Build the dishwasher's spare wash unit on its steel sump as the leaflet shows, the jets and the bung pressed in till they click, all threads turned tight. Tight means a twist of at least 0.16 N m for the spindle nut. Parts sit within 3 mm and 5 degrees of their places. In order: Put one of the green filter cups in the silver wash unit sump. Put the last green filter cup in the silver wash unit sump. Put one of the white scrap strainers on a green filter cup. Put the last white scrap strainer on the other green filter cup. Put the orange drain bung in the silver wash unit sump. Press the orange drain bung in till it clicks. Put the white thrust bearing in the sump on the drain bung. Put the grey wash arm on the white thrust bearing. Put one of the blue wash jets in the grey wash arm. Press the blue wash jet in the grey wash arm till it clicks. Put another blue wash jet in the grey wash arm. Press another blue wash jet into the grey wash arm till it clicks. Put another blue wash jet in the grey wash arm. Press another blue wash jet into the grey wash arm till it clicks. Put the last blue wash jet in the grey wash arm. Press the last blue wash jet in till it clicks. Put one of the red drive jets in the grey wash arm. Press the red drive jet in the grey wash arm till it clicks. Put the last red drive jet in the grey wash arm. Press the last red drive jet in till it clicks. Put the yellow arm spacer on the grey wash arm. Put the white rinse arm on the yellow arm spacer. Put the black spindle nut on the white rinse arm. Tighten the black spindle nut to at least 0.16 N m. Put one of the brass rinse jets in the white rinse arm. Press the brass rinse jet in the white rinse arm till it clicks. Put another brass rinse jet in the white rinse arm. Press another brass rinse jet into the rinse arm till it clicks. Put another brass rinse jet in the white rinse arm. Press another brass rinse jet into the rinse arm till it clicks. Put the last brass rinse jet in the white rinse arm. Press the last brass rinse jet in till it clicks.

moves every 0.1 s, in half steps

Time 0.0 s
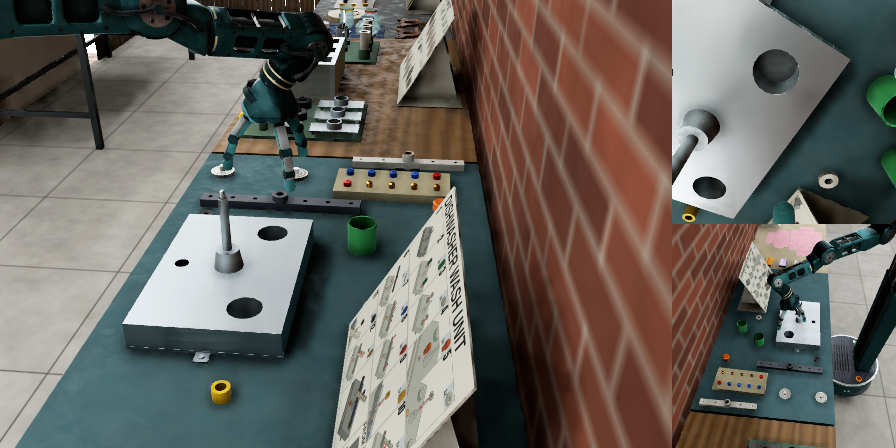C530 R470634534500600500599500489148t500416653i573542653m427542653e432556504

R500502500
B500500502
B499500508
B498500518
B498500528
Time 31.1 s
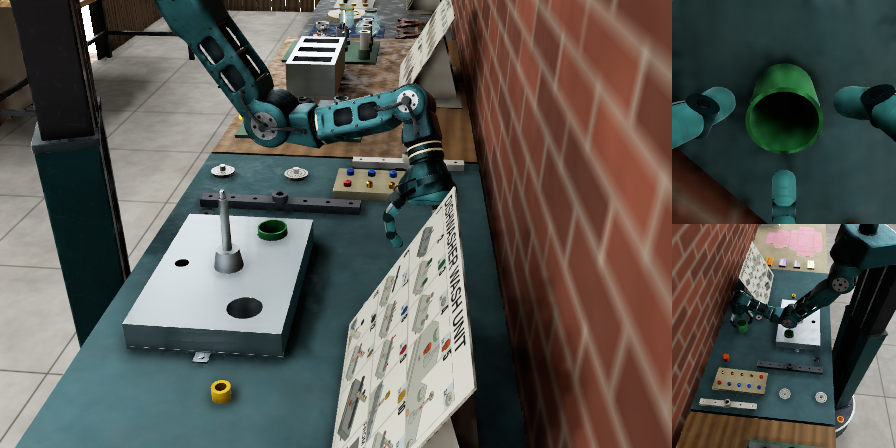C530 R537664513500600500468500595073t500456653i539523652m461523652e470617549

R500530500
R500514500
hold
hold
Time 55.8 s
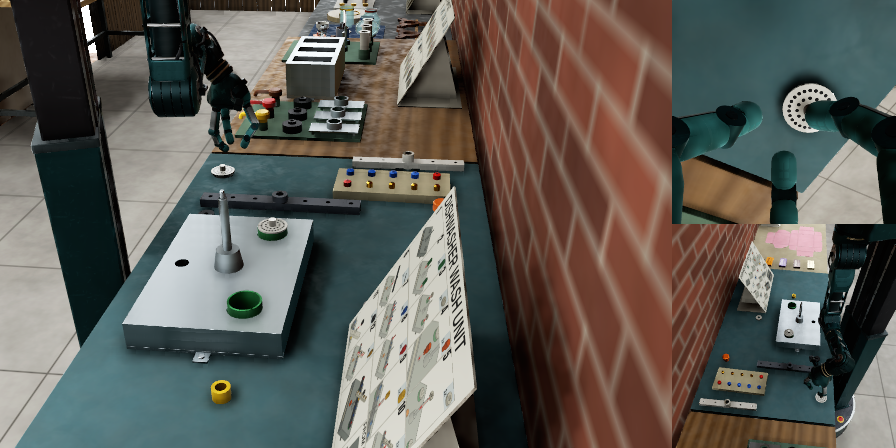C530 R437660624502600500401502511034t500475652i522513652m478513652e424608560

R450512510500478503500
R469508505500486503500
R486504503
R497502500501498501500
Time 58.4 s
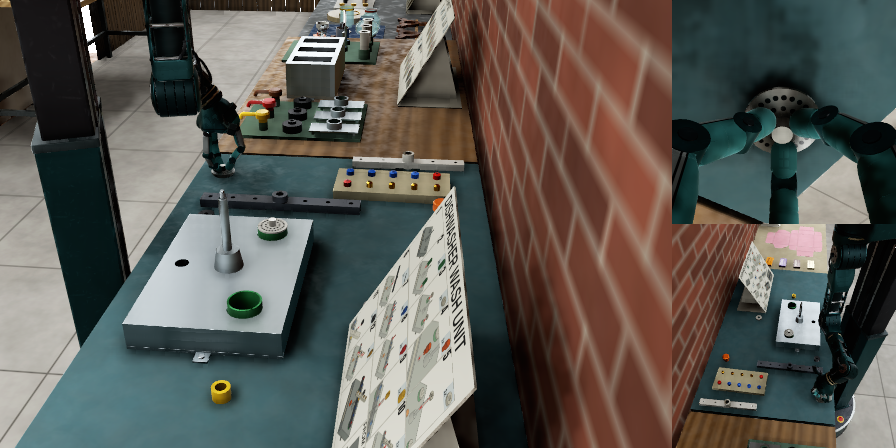C530 R431674625500600500400500503012t500485653i511506653m487508653e424608561

Rt500500499i500500499m505497500
Rt500506497i493496496m507496496
Rt500514492i483490488m516491489
Rt500520489i475486483m522487484
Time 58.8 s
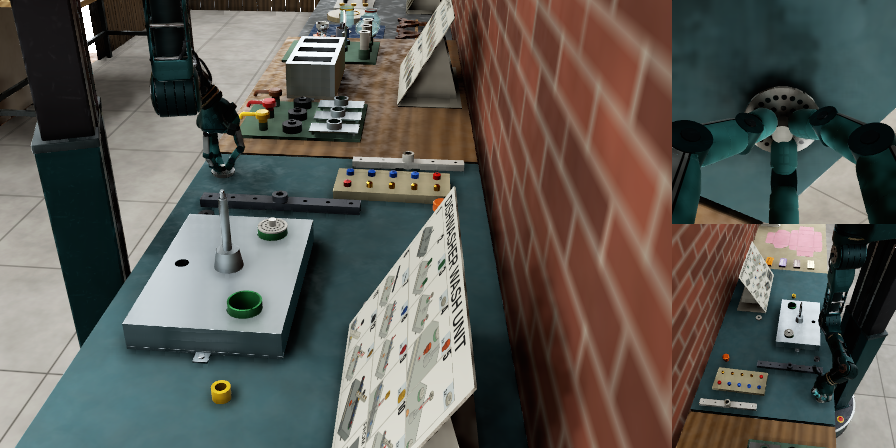C530 R431674625500600500400500503009t500486653i510506652m489506653e424608561

R501492501t500516492i480488487m518490488
R504476501i481489488
R521462502499506501500
R549456502497514506500
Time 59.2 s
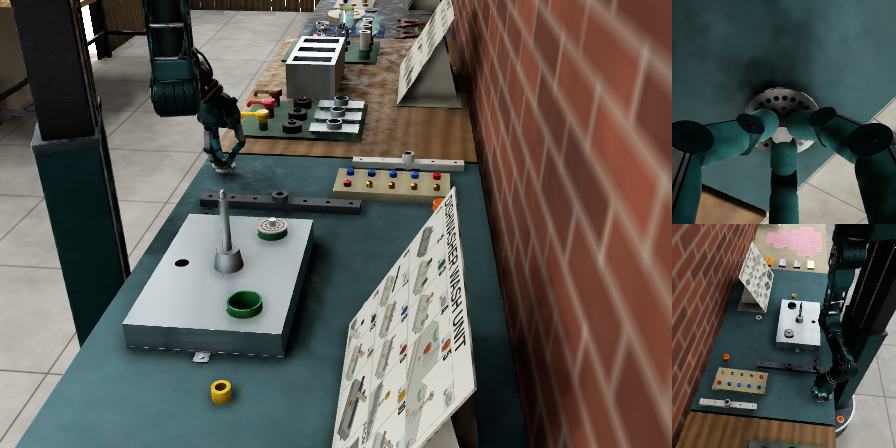C530 R433670625500600500400500504008t500487652i510506652m489506652e424608561

R581458499497522508500
R605464489497528508500t500517491i480488486m519489487
R619472475497530508500t500519489i478486484m521488485
R623478463500530508500t500521488i476485482m523486483
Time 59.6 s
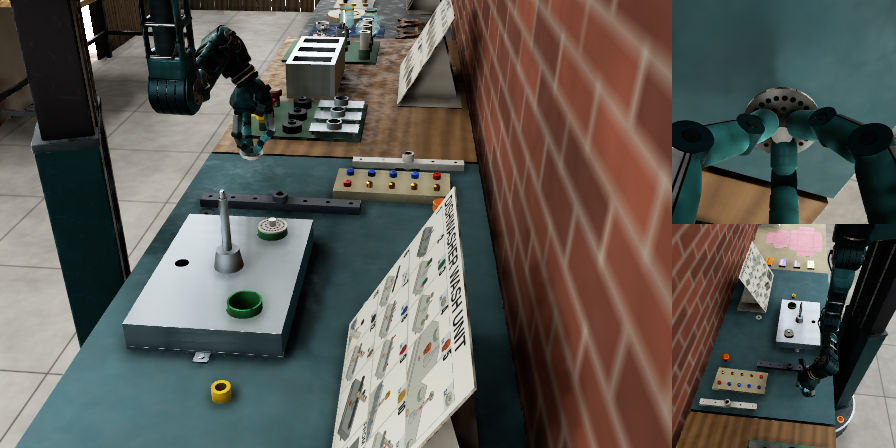C530 R449662624494600499402494520008t500487652i510506652m489506652e424608564

R619482447501530507500t500521487i474484480m524486481
R614484436501530507500i475484481
R608486427501528504500i475484481m524486482
R601488417501526501500
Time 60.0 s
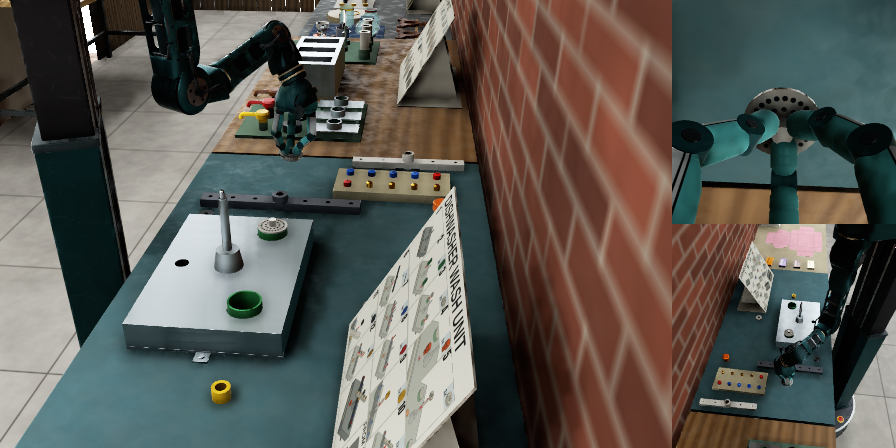C530 R473658613487599502409487540007t500487652i509505652m490506652e426608567

R591490407501526501500
R583490399503526500500
R574490393501526499500
R564492386500526497500
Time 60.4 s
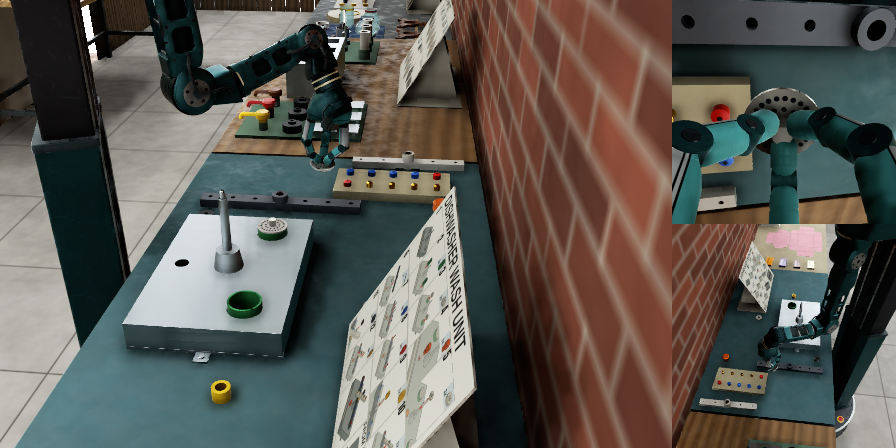C530 R492655593486599507419484556007t500487652i509505652m490506652e429608567

R553494380500524497500
R543494376500524497500
R532494373499524496500t500521488i475484481
R522494371499524496500i475484481
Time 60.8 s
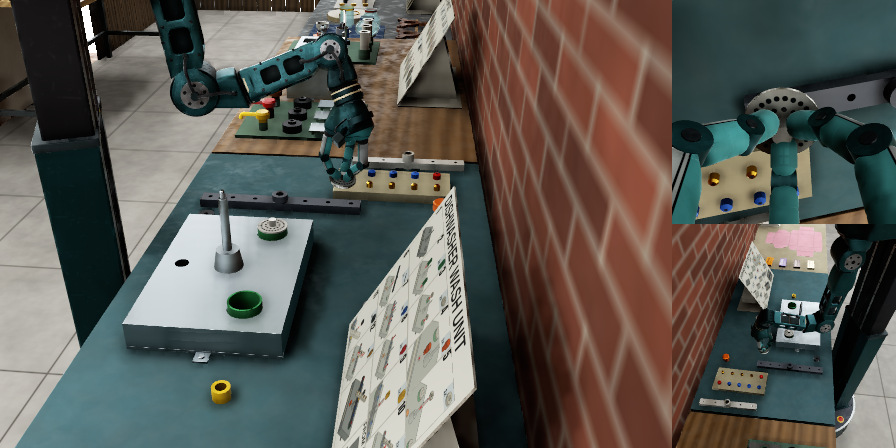C530 R503653565489599511431484571007t500487652i509505652m490506652e433608565

R511494371497522497500i475484481
R501494370496522496500i475484481
R491496371496522496500i475484481
R480496371496522496500i475484481
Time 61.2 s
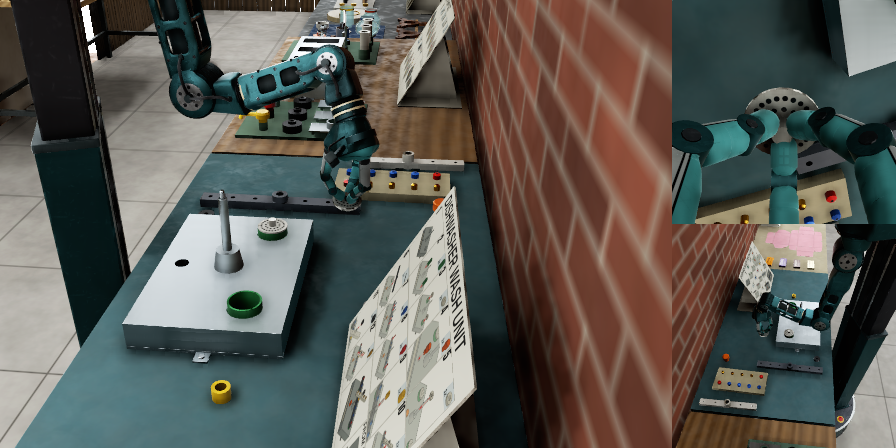C530 R503651538494599512443487581007t500487652i509505652m490506652e435608561

R468496374494522497500i475484481
R460496377494522497500i475484481
R451498379493522499500i475484481
R443498385493522499500i475484481
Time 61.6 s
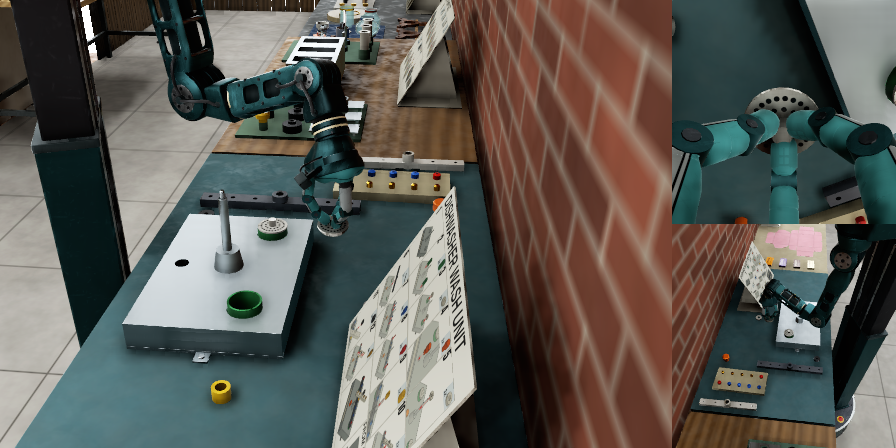C530 R495650512497599510457490590007t500487652i509505652m490506652e435607556

R433498389492522497500i475484481
R427498395493522499500i475484481
R420500402492522500500i475483481
R414500408492520500500i475483481
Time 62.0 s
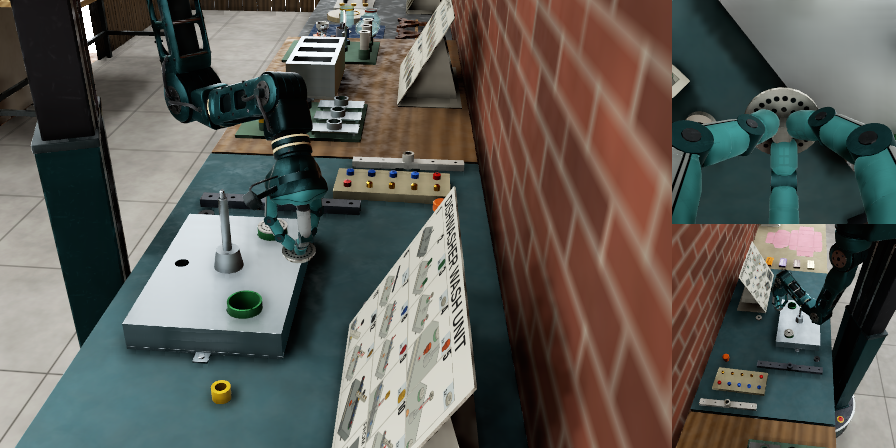C530 R480649489500600505471495596007t500487652i509505652m490506652e434607552

R417502419492518500500i475483481
R427504434493516501500i475483481
R442508456496514501500i475483481
R458510471496510501500i475483481
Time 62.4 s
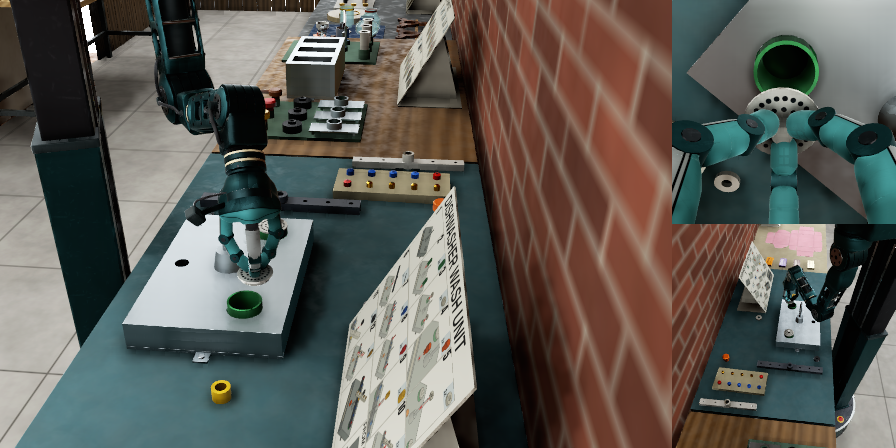C530 R465650475500600502483499599007t500487652i509505652m490506652e431607549

R476510484i476483481
R489506494i476483481
Ri476483481
Ri476483481
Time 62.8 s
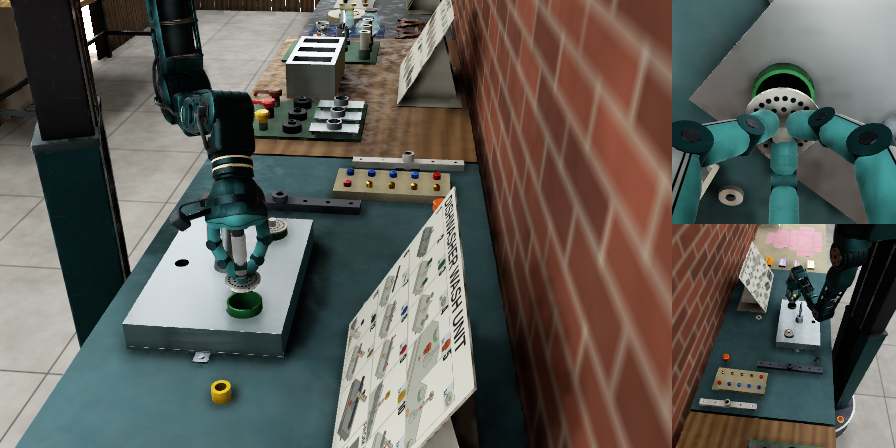C530 R461651473500600500485500599007t500487652i509505652m490506652e431607549

Rt501521488i476483481
R500512500t501521488i476483481
R501526501t501521488i476483481
R500536503t501521488i476483481
R500532503t501521488i476483481
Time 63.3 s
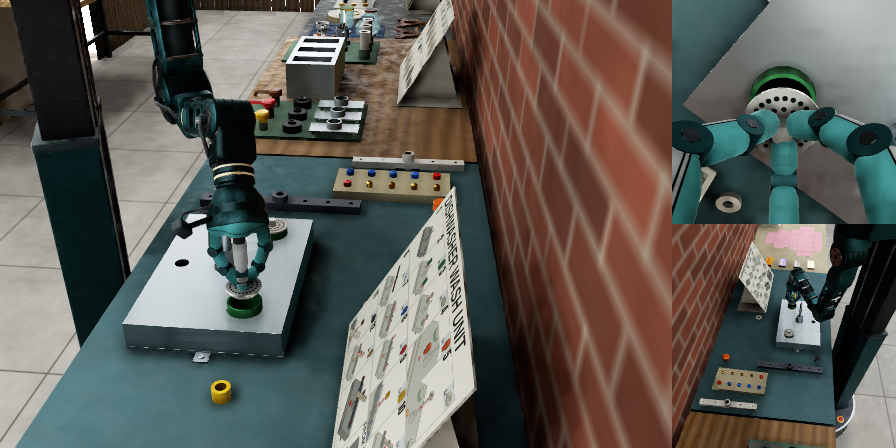C530 R461655473500600500485500599007t500487652i509505652m490506652e430607550

R500526500t501521488i476483481
R501518499t501521488i476483481
R500516500t501521488i476483481
R500514500t501521488i476483481
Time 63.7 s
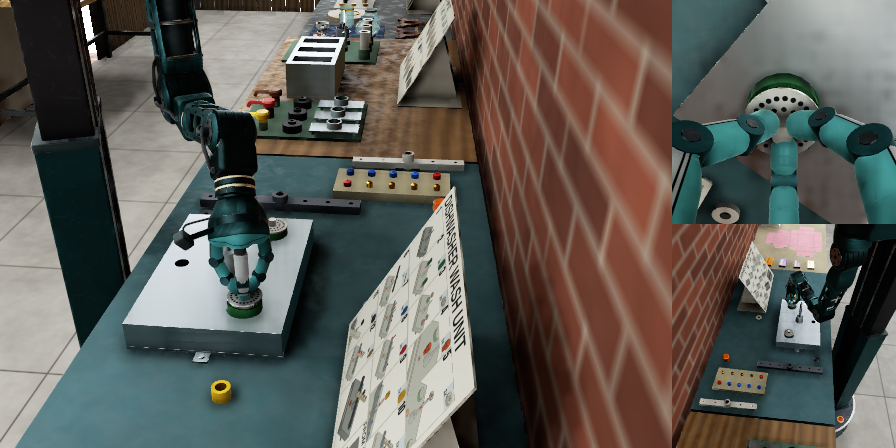C530 R462659473500600500485500599007t500487652i509505652m490506652e430607550

R500512500t501521488i476483481
Rt501521488i476483481
Rt501521488i476482481
Rt501521488i476482481
